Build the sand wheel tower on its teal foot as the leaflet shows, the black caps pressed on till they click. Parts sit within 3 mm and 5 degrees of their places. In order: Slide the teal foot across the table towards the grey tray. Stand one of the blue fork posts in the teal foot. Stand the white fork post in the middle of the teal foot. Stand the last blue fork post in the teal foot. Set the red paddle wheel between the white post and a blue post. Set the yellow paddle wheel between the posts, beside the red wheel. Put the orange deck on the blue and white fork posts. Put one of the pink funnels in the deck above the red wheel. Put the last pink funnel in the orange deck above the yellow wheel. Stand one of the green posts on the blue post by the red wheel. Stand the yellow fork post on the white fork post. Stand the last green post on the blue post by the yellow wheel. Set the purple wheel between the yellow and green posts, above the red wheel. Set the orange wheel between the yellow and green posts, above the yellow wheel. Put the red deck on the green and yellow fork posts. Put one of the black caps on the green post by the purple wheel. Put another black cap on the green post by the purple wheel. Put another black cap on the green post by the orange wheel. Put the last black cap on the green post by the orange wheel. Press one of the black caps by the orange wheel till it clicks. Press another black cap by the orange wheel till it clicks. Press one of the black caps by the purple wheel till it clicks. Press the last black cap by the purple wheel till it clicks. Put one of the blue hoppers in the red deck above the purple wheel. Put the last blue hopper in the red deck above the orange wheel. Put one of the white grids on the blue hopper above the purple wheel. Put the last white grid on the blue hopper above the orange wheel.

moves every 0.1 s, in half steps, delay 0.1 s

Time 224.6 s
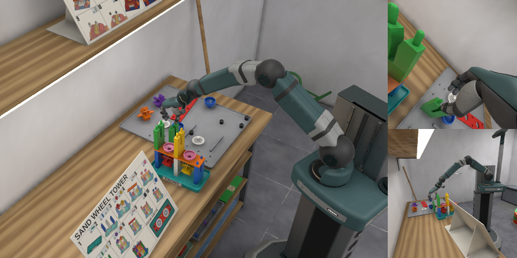C541 R486789599503600505414500551033t515523625i521570625m504571625e572688542

R500502500
R500500500
hold
hold
R500516500
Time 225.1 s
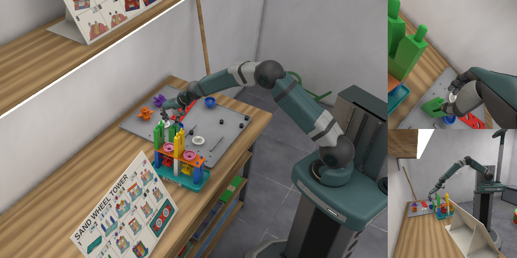C541 R486789599503600505414500551033t515523625i521570625m504571625e572688542

R498534501
R498544501
R500544500
R500540500
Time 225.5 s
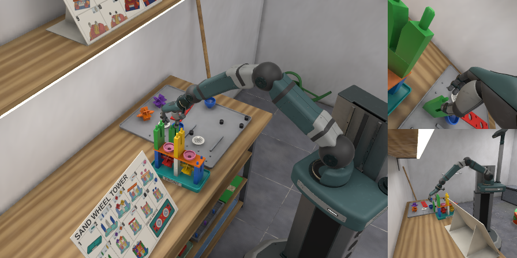C541 R486795599503600505414500551033t515523625i521570625m504571625e570691543

R500534500
R500520500
hold
hold
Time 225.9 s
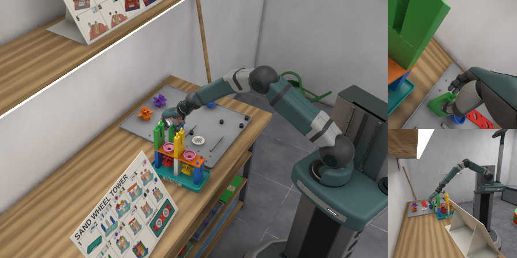C541 R486802599503600505414500551033t515523625i521570625m504571625e568695545

hold
R500500500t500506500i500495500m500495500
hold
Rt500506500i500494500m500495500
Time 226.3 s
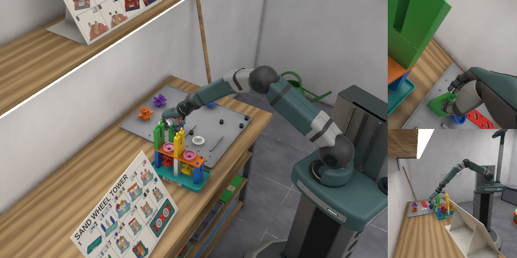C541 R486802599503600505414500551028t515525625i521568626m504568625e568695545

Rt500505500i500494500m500495500
Rt500505500i500494500m500495500
Rt500505500i500494500m500495500
Rt500501500i500499500m500495500
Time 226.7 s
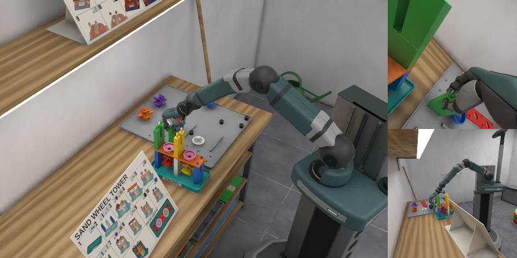C541 R486802599503600505414500551016t515531625i522561626m504562625e568695545

Rt500505499i499496499m500499500
Rt501513496i499492497m500498498
Rt502520492i499488495m500496497
R500496500t502521492i499487495m500494497
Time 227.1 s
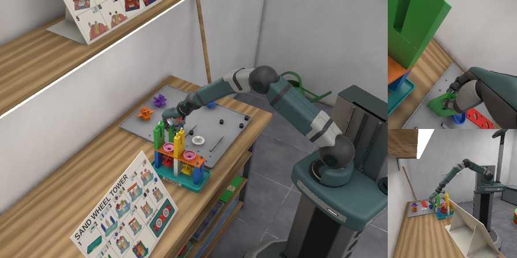C541 R486802599503600505414500551013t515533624i521560626m504561625e568695545

R503480497i499486495m501493498
R509460495
R523446487
R538438477
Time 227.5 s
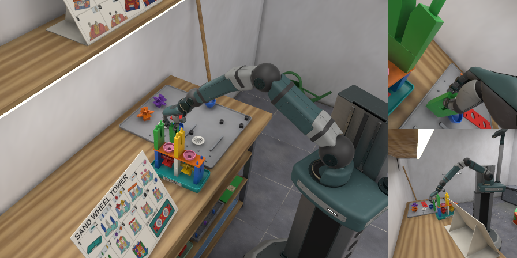C541 R489795598503600505414500551013t515533624i521560625m505561625e571689543

R552432465
R561428461
R564428458
R565428457
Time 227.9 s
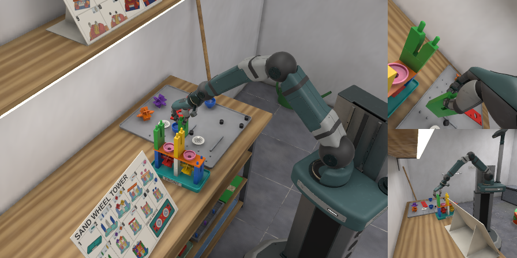C541 R499782591503600506414499551013t515533624i521560625m505561625e579677537

R565428457
R565428457
R565426457499502498500
R564426458
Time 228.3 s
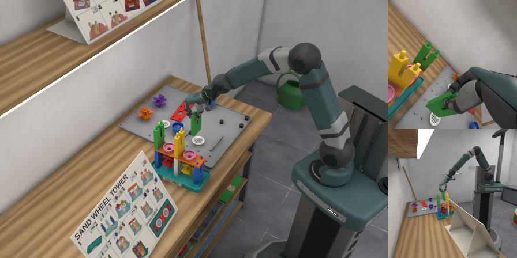C541 R514765581503600506414499552013t515533624i521560625m505561625e597660525

R564428458
R565428457
R565428457
R564428458
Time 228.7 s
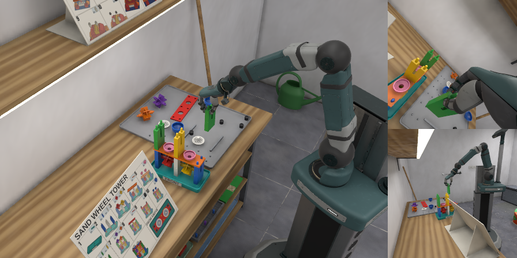C541 R526752573503600506415499552013t515533624i521560625m505561625e610653516

R559430459
R555436463
R543450470499502498500
R530464480
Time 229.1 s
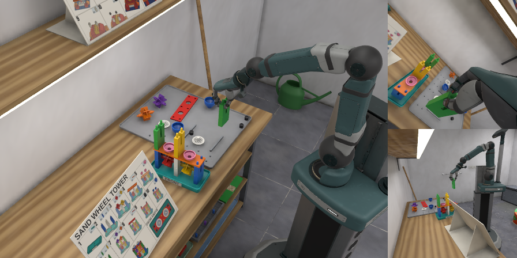C541 R540737564503600506415499552013t515533624i521560625m505561625e630650501

R515482490
hold
R500500500
Rm500493496
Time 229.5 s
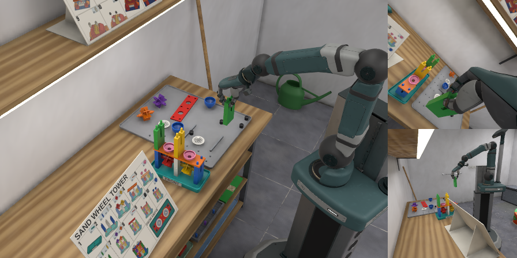C541 R542735563503600505415500553013t515533624i521560625m505561625e633650499

B501500500
B509500504
B524500511
B540501519
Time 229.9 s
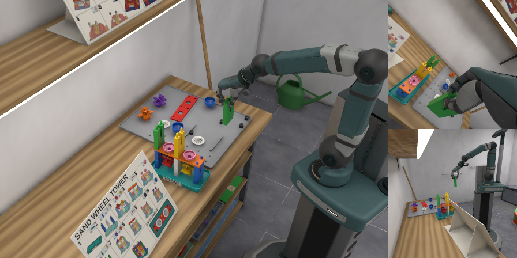C541 R540734561503600505415500552013t515533624i521560625m504561625e632650498

B549501523
R498500497 B549501522
B541501518
B527500512
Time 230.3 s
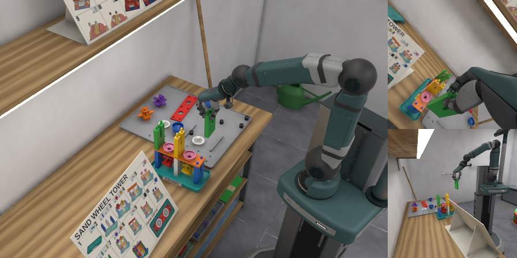C541 R521735541503600505411500546013t515533624i521560625m504561625e618650486

hold
hold
hold
R500500500
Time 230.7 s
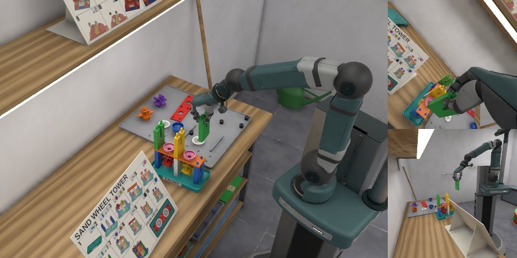C541 R518734537503600505411500545013t515533624i521560625m504561625e613650481

hold
hold
hold
hold
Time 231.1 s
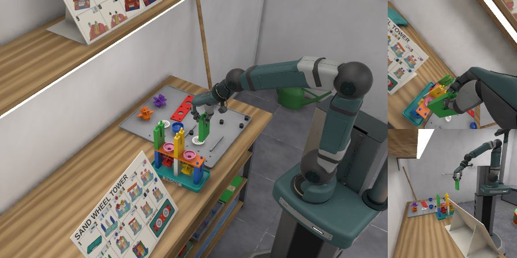C541 R517734537503600505411500545013t515533624i521560625m504561625e613650481

R498516501
R497534507501500502500
R495556511503500501500
R495572513504500502500
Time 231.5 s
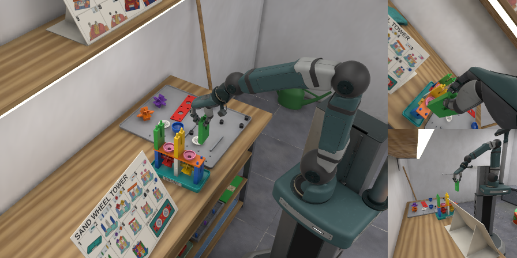C541 R517741538502600506411499545013t515533624i521560625m504561625e610650483

R495580513504500502500
R496580512504500502500
R496576512
R498568508503500501500
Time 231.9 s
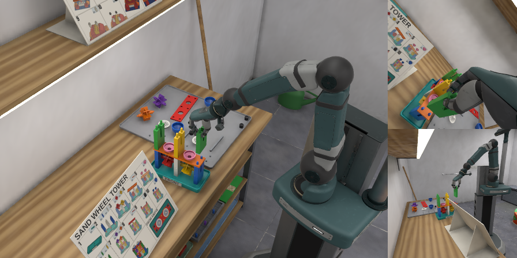C541 R516758541501600508411497545013t515533624i521560625m504561625e600651489

R499550503
R500532500501500502500t501519494i500486495m500493498
R500518500
hold
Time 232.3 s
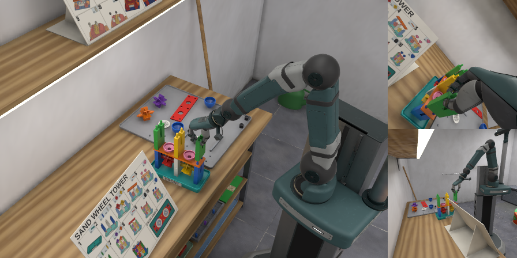C541 R515766541500600509411496545013t515533624i522560625m504561625e595652493

R501502502
hold
R500502500
hold
hold
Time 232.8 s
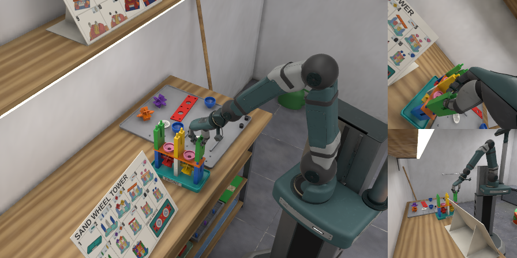C541 R515766541501600509411496545013t515532624i522560625m504561625e594652493

R500498500
hold
hold
R500502500500502500500
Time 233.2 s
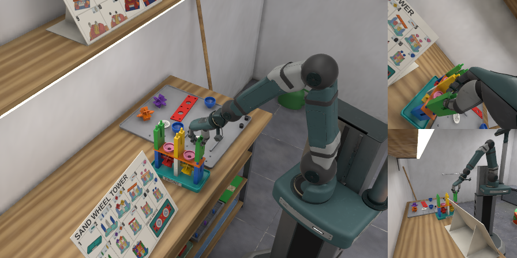C541 R515766541501600509411496545013t515532624i522560625m504561625e594652493

R501502502497504499500
R501502502497504499500t503520493i499488495
R501502502
R501504502500502500500
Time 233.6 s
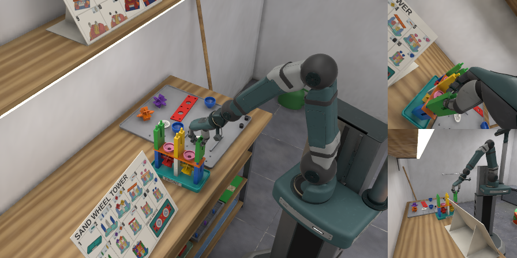C541 R516767542501600508412497547013t515532624i522560625m504561625e594652494

R501504502
R500510500
R500514500500500500500
R500516500
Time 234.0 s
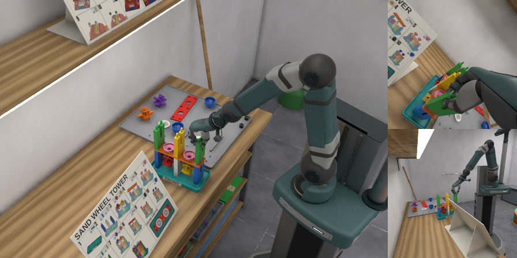C541 R516769542501600507412497547013t515533624i522560625m504561625e593653495

R500516500
R500510500
hold
hold
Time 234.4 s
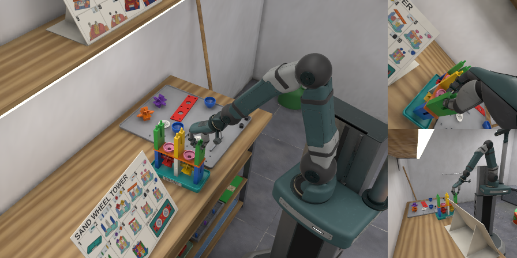C541 R516771542501600507412497547013t515533624i522560625m504561625e591653496

Rt502515495i499491497m500495497
Rt501505499i500497499m500498499
Rt500499500i500501500m500501500
R500500500t500497500i500503500m500503500
Rt500495500i500505500m500505500
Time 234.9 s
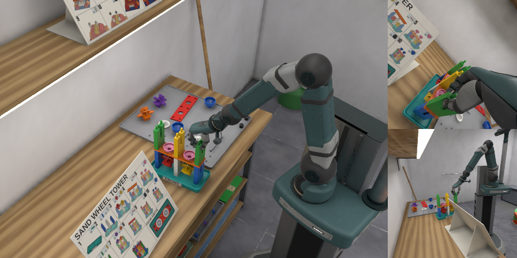C541 R516771542501600507412497547016t515531625i522561625m504562625e591653496

Rt500491500i500510500m500509500
Rt500493500i500507500m500507500
Rt500496500i499504500m500504500
hold
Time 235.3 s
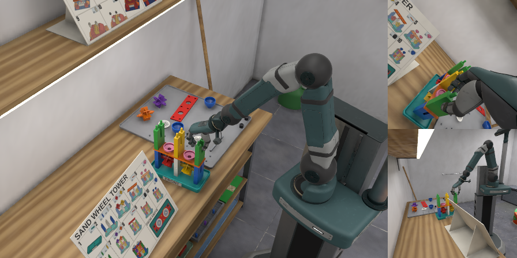C541 R516771542501600507412497547032t515523625i522570625m504570625e591653496

hold
R500498500
R500480500t500501500
R500458500
R500440500
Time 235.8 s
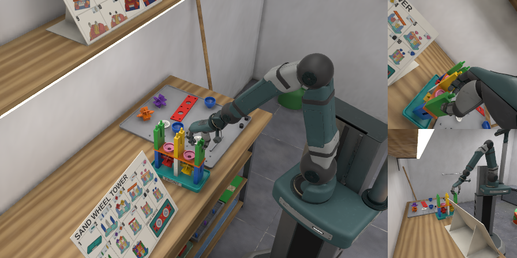C541 R515768542501600507412497547032t515523625i521570625m504570625e592653495

R497436499
R484446494500498500500
R466460489500494500500
R439476479499490503500
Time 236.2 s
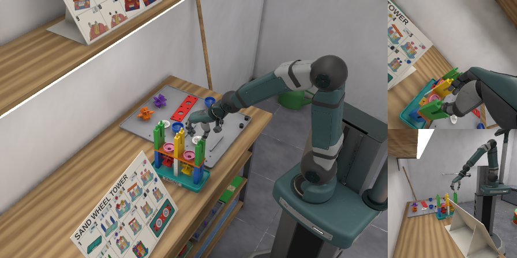C541 R513757541500600507411497546032t515523625i521570625m504570625e599651490

R418490469501486504500
R406496458502484506500
R403496450500482507500
R405494444500484507500
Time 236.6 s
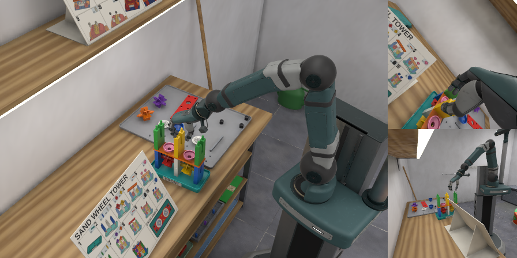C541 R496754535497600508407494537032t515523625i521570625m504570625e593652492

R408494440499484506500
R411496435499484506500
R415496432500484507500
R417496428500484507500
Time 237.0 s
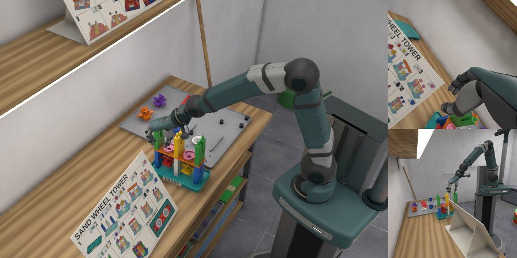C541 R475753521491599507403490524032t515524625i521570625m504570625e580656492

R421494423499484506500
R424496421499484506500
R427496419499484506500
R431494417497486507500
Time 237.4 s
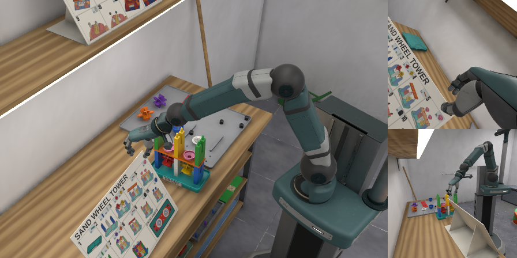C541 R461752507488599505402487514032t515524625i521570625m504570625e572659490

R434494414497486507500
R437496412499486506500
R441496410499486506500
R444496405497486507500
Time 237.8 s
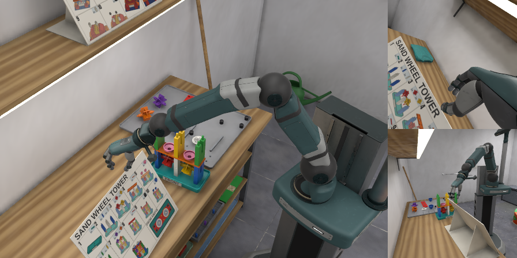C541 R445751487484599502401484502032t515524625i521570625m504570625e562665485

R449496404496486505500
R454496408498486504500
R458496415498488504500
R470496431498490504500
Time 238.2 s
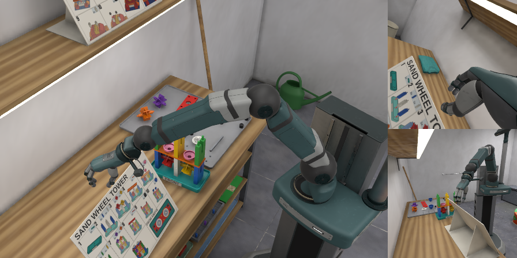C541 R436750470481598500402481494032t515524625i521570625m504570625e556669481

R480496450498494504500
R492498474
hold
hold
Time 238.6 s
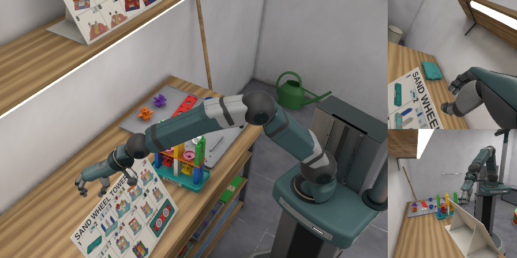C541 R432749461480598498403479491032t515524625i521570625m504570625e553673477

R500500500
hold
Rt500496500i500506501m500496498
Rt499485501i498517502m501483487
Rt500474501i496528500m502474468
Rt500470498i495527497m502480462
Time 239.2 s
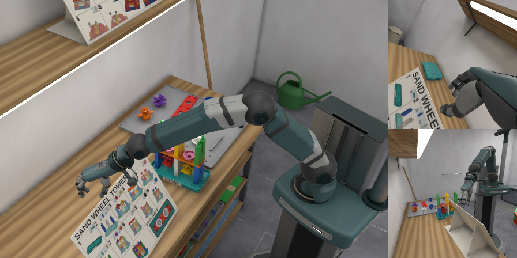C541 R432750461479598498403479491045t515510626i519587627m505553610e553673477

Rt500478497i496519496m501491469
Rt500488497m501498480
hold
Rm500500495
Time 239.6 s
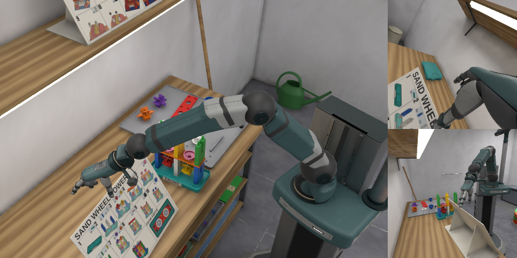C541 R432750461479598498403479491071t515489623i515605624m506544578e553673477

Rm500500498
B497500503
B488500512
B475499525
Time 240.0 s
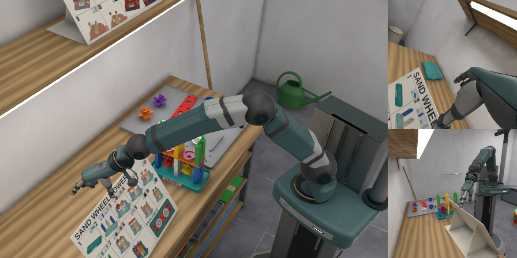C541 R432750460480598498403479490072t515488623i515606623m506544575e553673477

R506496501 B462499535
R506496501 B452499542
B445498552
R502498499 B439497562
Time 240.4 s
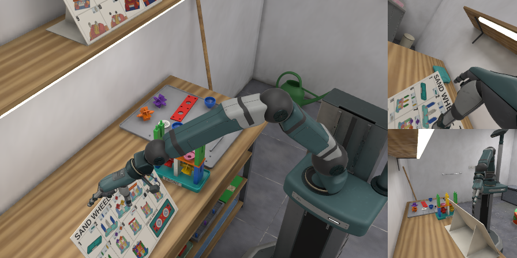C541 R450750450480598495405479478072t515488623i515606623m506544574e565673481

R501498497 B435497566
R500498500500500500500 B434496566
B436496566
R499502498 B440497562
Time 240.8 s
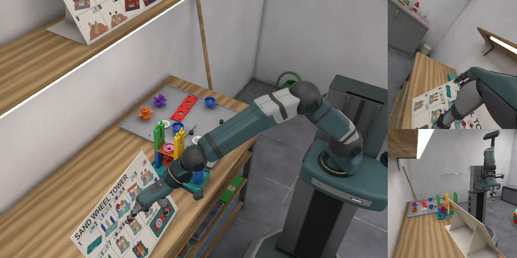C541 R480749438481598491411479460072t515488623i515606623m506544574e586673490

B446497554
B454498547
B465499536
R498502498 B477499523
